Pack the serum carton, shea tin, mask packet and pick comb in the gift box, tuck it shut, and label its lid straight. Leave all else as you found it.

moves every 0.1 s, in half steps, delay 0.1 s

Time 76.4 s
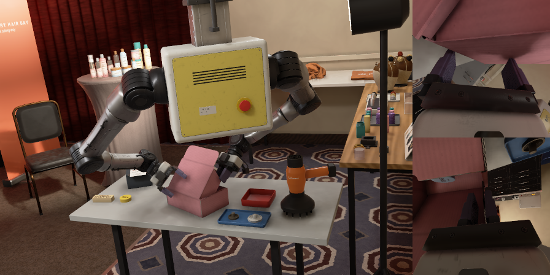C517 R493684689444566449569502428016e586611695 L450690691574564480566426510088e377629635

R498444570506500492540
R489438581511502485540
R482434582516502481540e465426541
R472432575519502478532
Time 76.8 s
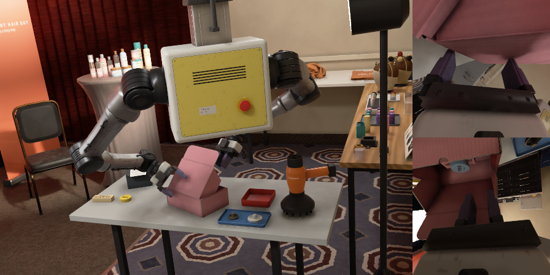C517 R494673702448571452569502428028e585602700 L450690691574564480566426510088e377629635

R461432566520502476500
R448440544519502478500
R439448531516502481500
R441464517511502485500
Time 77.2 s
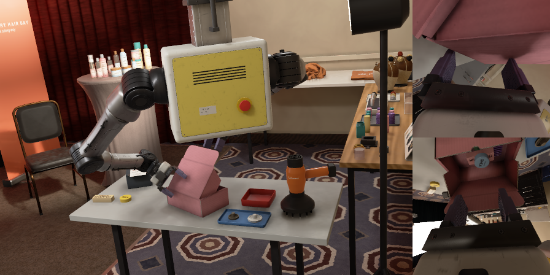C517 R486659716460584464568501427060e574586708 L450690691574564480567426510088e377629635

R447478509507502490500e441470512
R461500499504500495500
R474516494 L500500500
R490518493
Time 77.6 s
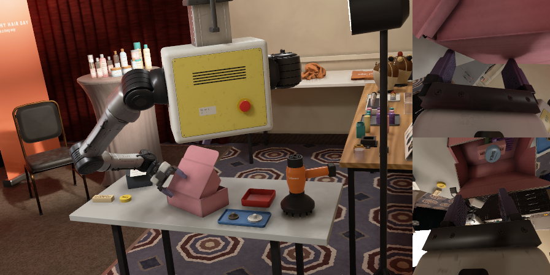C517 R475654718466589469567500426060e562580710 L450690691574564480567426510088e377629635

hold
hold
R500500500
R500502500
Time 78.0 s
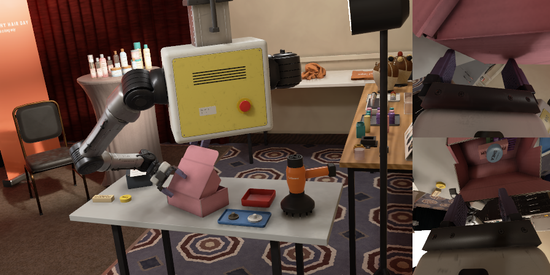C517 R473656717466589469568500426060e560581710 L450690691574564480567426510088e377629635

R505512504496500505500
R511526510491500509500 L502500501499500502500
R515534511488500512500 L502502501498500504500
R515536511487500514500 L500500500497500503500
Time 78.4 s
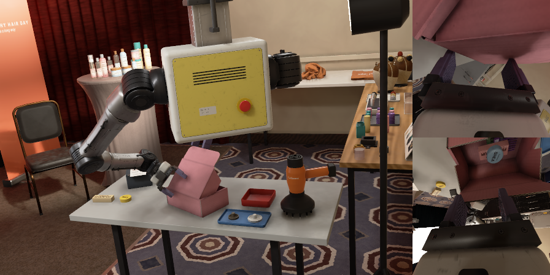C517 R475659719463586466567500426060e562585710 L450690692574565480567427510088e377629636

R511538510483500518500 L500500500497500503500
R510540507480500519500 L502500501497500503500
R507542503480500519500
R501544498482500520500e494556480 L502500501499500502500
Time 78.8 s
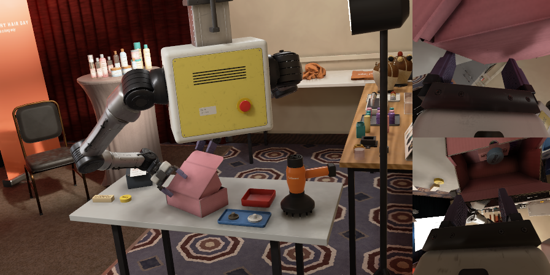C517 R478665722453576456568500426060e565596707 L450690692572566478569429512088e377629637

R496548494483500518500 L502500501499500502500
R490548489483500517500 L504500502499500502500
R485548484484500515500 L507500503500500500500
R481546480487500514500
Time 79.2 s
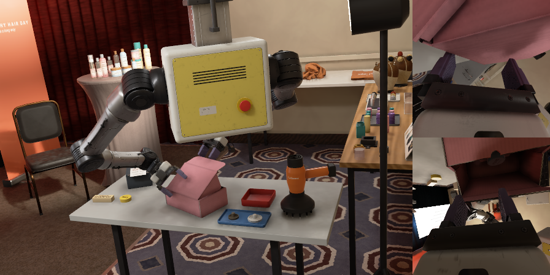C517 R479674723444565449568500426060e564607703 L449690691570568477571431514088e377628637

R482542481491500509500 L507498503501502498500
R484536482493500506500 L505498503500502500500
R480532482
R478528481 L505500503500500500500
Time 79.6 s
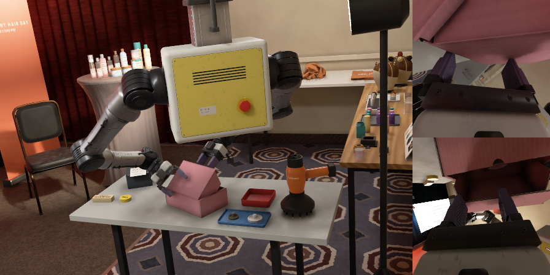C517 R477682721440558445567500426060e559615699 L450690692569568476572432514088e378628638

R480524482499500502500 L505500503499500502500
R483520483
R486516487 L505502503498500504500
R488514488e486502498 L505502503497500503500
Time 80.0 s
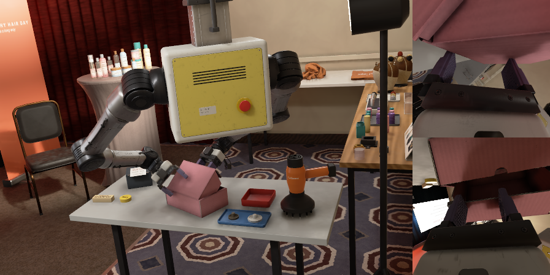C517 R473686718439557445567500426060e555619696 L450690692569568475572432514087e378628639

R487512490 L505502503497498503500
R489508490 L505502503497498503500
R493506492
L502502501499500502500
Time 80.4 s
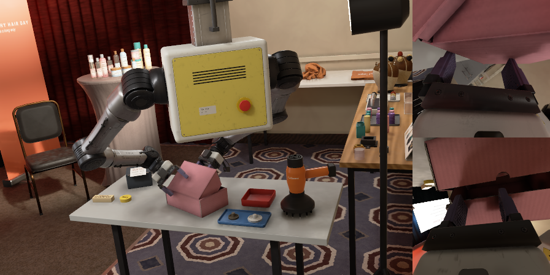C517 R472688716439557445567500426060e552620696 L450690692568569474573434516087e379628640

hold
hold
R499506497 L504500502496500505500
R500512500 L505502503493500510500
R500514500 L506502505490500513500
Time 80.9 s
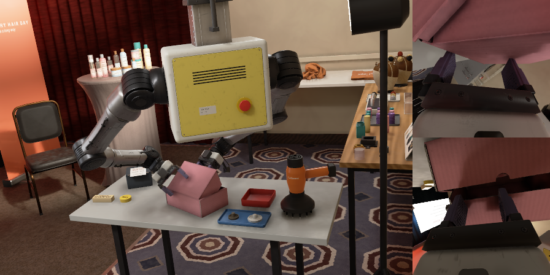C517 R472689716439557445567500426060e552620696 L451690692567569473574435517087e379627641

R498512499 L506502505490500513500
R501510498 L506502505488498512500
R500508500 L507504503487498514500
R504512502 L508504506484500519500
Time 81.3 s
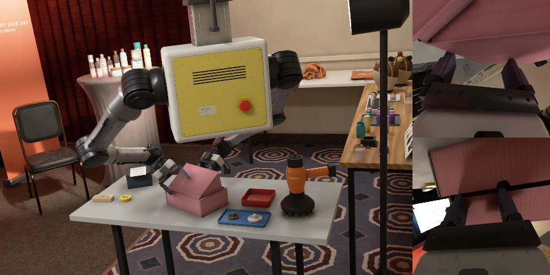C517 R472691717439557445567500426060e550621695 L451690693561573468579443521087e381627644

R505512504 L508504506482500520500
R511500510 L506506505483500517500
R517486517 L505506503487500514500
R524476524 L504506502489500515500
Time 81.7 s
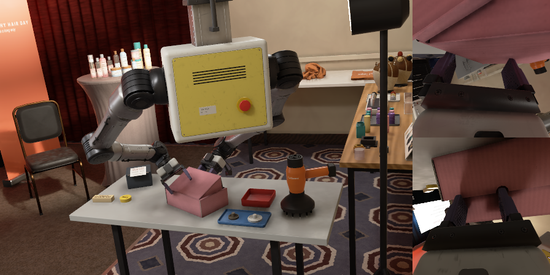C517 R474693718440557445567500426060e549622694 L452691694552575459586456527088e385626650

R529472527 L504508502487498518500
R528474524 L504508502485498517500
R527476523 L502508501485500517500
R522478519 L502508501485500517500
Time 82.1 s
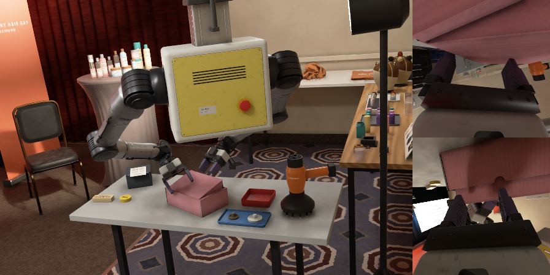C517 R479688723439557445567500426060e554619696 L453692694544576452590468531088e389625655

R520480518 L502508501485500517500
R516486514 L502508501486500516500
R512488512 L500506500487500514500
R509492509 L500506500490500513500
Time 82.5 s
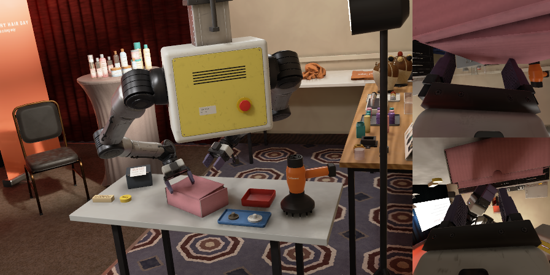C517 R484684727439557445567500426060e557617698 L453693695535575445593481533088e394625659

R506494505 L500506500490500511500
R504496502 L501506498494498508500
R501498503 L501504498495498506500
hold
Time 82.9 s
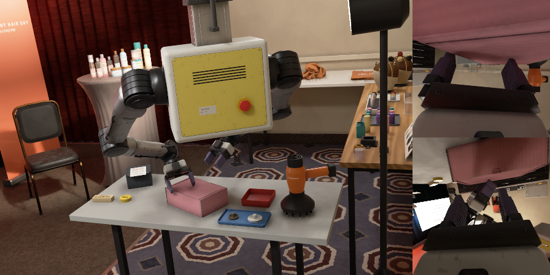C517 R485682728439557445567500426060e558616698 L453693695530574440593490534088e397625662

R500500500 L498504499
hold
hold
R500486500500500500470e509486509 L495486496
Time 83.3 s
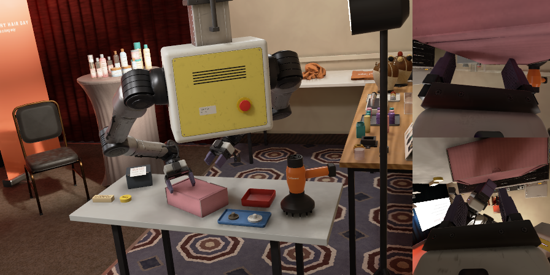C517 R485682729439557445567500426060e557616698 L453693695530573439593491534088e398625662

R500472500 L491466491
R499464502 L494452495
R500466500 L497448497
R501468498 L501450498
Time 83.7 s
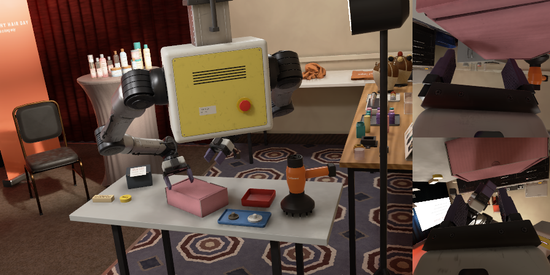C517 R485678729439557445567500426055e561613700 L452687694529574439593491535088e393622661

R503474499 L500458500
R500486500 L499474502
hold
R500500500
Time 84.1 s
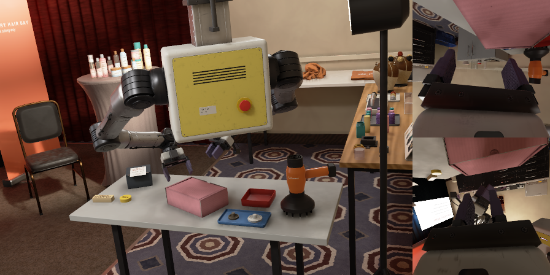C517 R485672728439557445567500426030e564610701 L452679694529574439593492535088e390619661

hold
hold
hold
B500499502
B501499508
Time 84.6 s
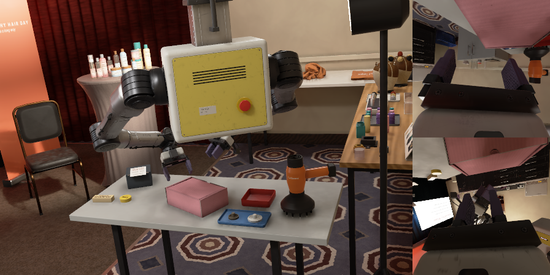C517 R485672728439557445567500426030e564610701 L452679694529574439593492535088e390619661

B504498518
B506497528
B507495537
B508494545
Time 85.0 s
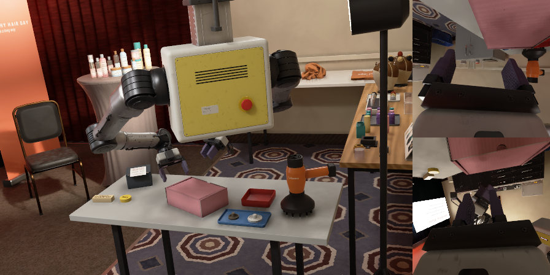C517 R478672729443557441572500430030e560610705 L447679693533574441591492540088e388619658

B511493553
B512491561
B513489567
B513488572
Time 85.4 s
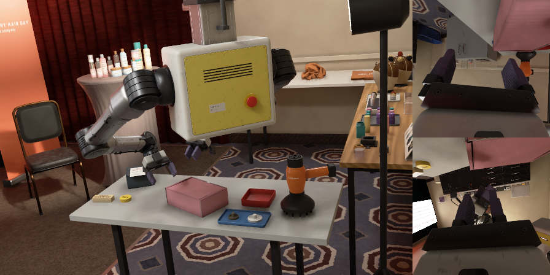C517 R459672730453557433582500443030e545610718 L435679688542574447583492554088e382619645

B514486577
B514485581
B513483582
B512482583
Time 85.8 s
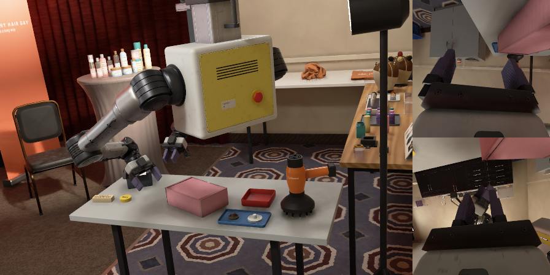C517 R436672725470557424593500463030e522610733 L421679679553574458569492572088e379619625

B511482584
L500500500 B510482583
B509481580
B507482577
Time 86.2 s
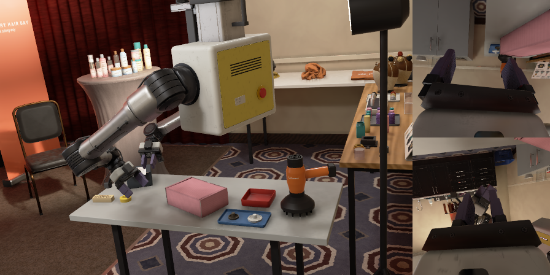C517 R414672713489557419599500487030e495610742 L411679665562574472549492587088e383619603

B505483573
B504484567
B503485561
B502487554
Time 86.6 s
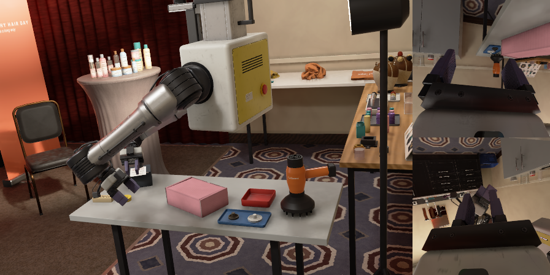C517 R400672698506557418600500508030e473610744 L407679651566574485530492595088e393619584

B501490546
B501492537
B500494528
B500495519
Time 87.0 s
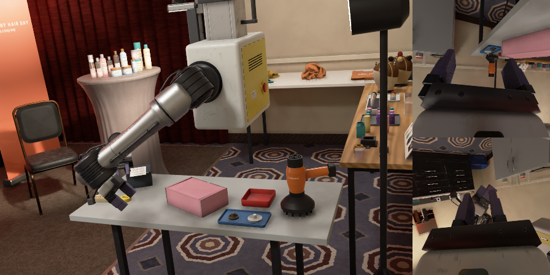C517 R393672688517557420598500520030e458610742 L407679641567574494518492598088e402619572

B500498509
hold
hold
hold
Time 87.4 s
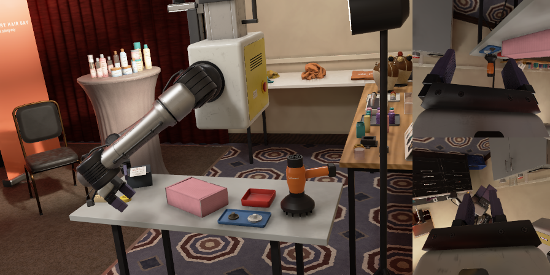C517 R393672686519557420597500523030e455610741 L407679640568574496516492598088e404619570

hold
R503514526519490511500
R508528550539478525500
R509534566552470531500
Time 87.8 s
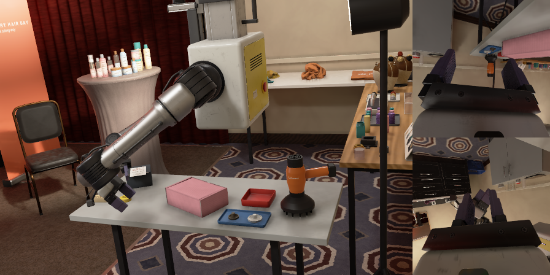C517 R393674689519565427596503527030e455609742 L407679640568574495516492598088e404619570

R507534565558464531500
R506532562560460528500e482444511
R505528560561458526500
R505524560561456520500
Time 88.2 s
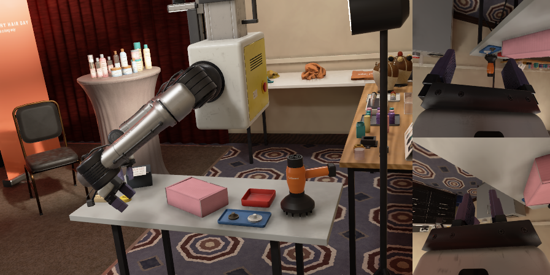C517 R395681702516592465584506554030e453600746 L407679640568574496516492598088e404619570

R506522558561456515500
R505522555561454511500
R503520554563454507500
R503518554565456502500e481506465
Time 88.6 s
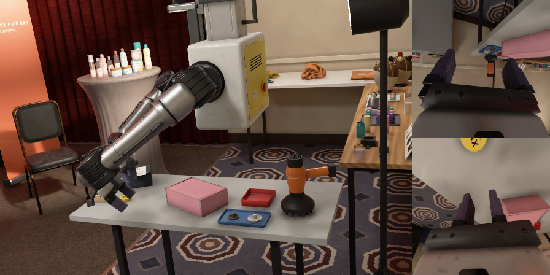C517 R396686715510599512562484577030e448592743 L407679640568574496516492598088e404619570

R505516555565458497500e490530469
R506516554565460493500e500550471
R506516554567460489500e504558469
R506514554568464486500e508568464
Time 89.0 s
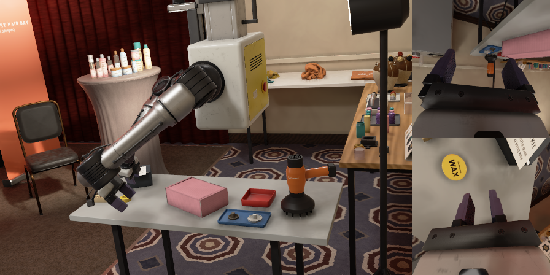C517 R397689726501582558537446576030e446596737 L407679640568574496516492598088e404619570

R506514554570468482500e512572459
R506514554569472479500e517576455
R505514555568474477500e521576450
R504510557564480477500e525574452
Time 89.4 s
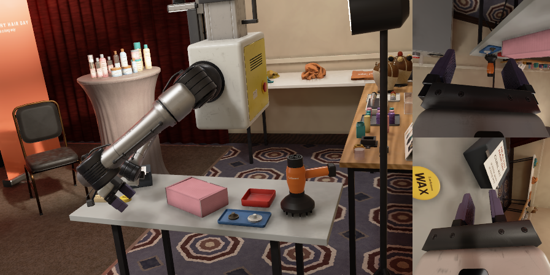C517 R397692738492545589512412546030e448610729 L407679640568574496516492598088e404619570

R502508556556486480500e530570454
R501506551535494487500e526552472
R500506542
R499504526
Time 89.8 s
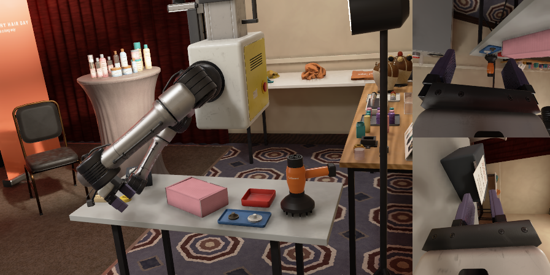C517 R397693749487515598498401515030e453623720 L407679640568574495516492598088e404619570

hold
R502504501
hold
hold
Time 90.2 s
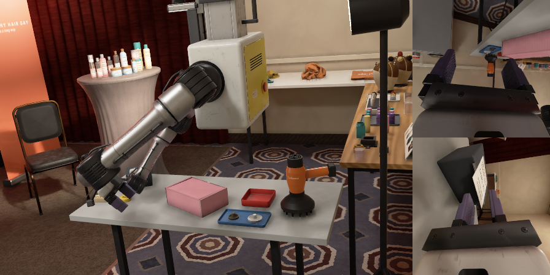C517 R397694751487515598498401515030e454624720 L407679640568574496516492598088e404619570

R497502516
R495504531
R495504535
R496504527
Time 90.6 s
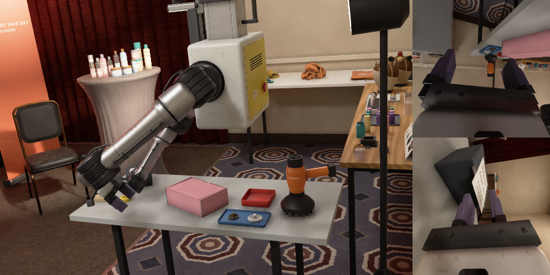C517 R396694755487516598498401515030e454625720 L407679640568574496516492598088e404619570

R498504514
hold
R501500498
R501500498500500500470
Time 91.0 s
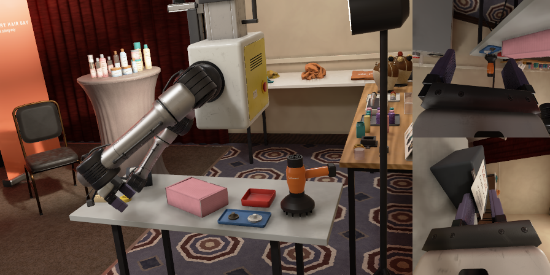C517 R396695758487516598498401515030e455626719 L407679640568574496516492598088e404619570

hold
R500500500
hold
hold
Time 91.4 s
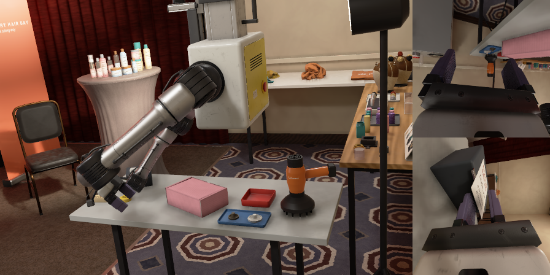C517 R396695758487516598498401515023e455626720 L407679640568574496516492598088e404619570

hold
hold
hold
hold
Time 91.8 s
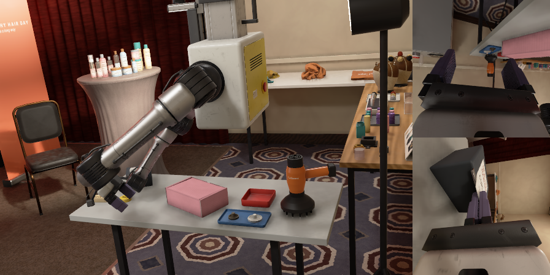C517 R396695758487516598498401515000e455626720 L407679640568574496516492598088e404619570

hold
R500484500 L513498510501514507460
R500466500 L528496524504530515460
R500456500 L540496538509546524460
R501458498 L542496537512556530500
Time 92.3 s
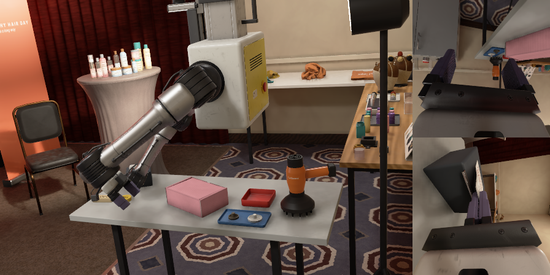C517 R396690758487516598498401516000e454623724 L411678643561578488530491595084e404619572

R500458500 L541494541517562530461
R502458501500496500500 L540494543521566530500
R518466491500478500500 L538494542525566527500
R539478478501458498500 L538494542528566524500
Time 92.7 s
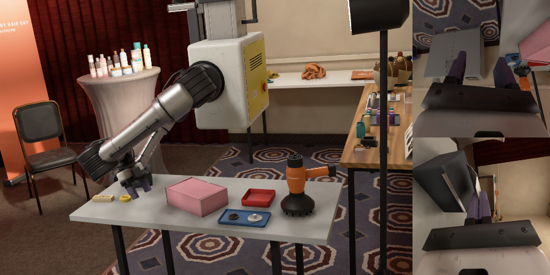C517 R396681757484516597498401516000e453615733 L419677652533592478571491570048e402617581

R566488462501442498500e555474592 L538496542530566521500
R581490449500436500500e578494594 L538496542532566517500
R587492441500432500500e588502585 L539494545534566512500
R584494438500432500500e591508571 L537494544536566508500
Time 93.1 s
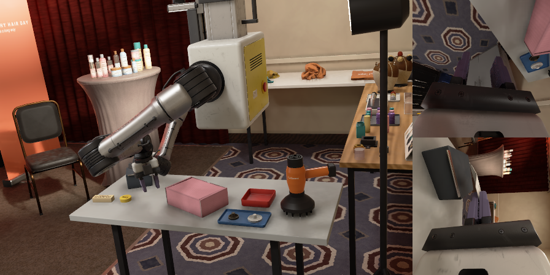C517 R410678748446516583491401514000e463609751 L427676661511599489596493526041e401615588

R579498440499432502500e593510561 L538492542539566502500
R574500440501430503500e596508555 L542492544538564498500
R573500439502430501500e596504549 L544492543536564495500
R573500437502430501500e598500546 L546492543536566490500
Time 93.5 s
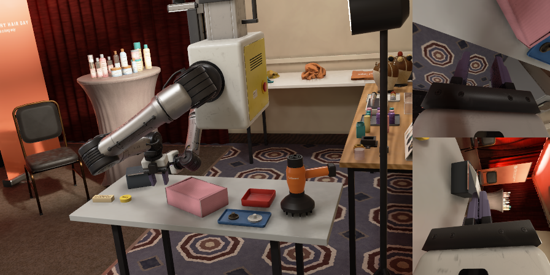C517 R426677736413516547486401508000e482610765 L436675670509599512597494477041e401614589

R576500436500430500500e599496539 L546492543534566485500
R581502434500428500500e600492536 L547492542533566482500
R588502435502428501500e597488529 L549492542530564479500
R595502434502430501500e591488522 L549492541526562477500
